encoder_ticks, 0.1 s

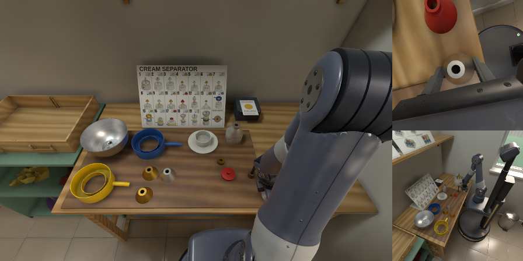R joints 14 27 130 -45 25 -63, 293 -127 16, 0 -31 -95, -100 0 0, 64. Torso joints 436. Base. Head 0 48. Camera 19 153 680, 67 0 -74, 0 -100 0
2207,2352,3531,1539,2336,1333,64,436,0,0,2048,2050,2593

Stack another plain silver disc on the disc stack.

2207,2323,3528,1582,2359,1284,59,436,0,0,2048,2051,2594
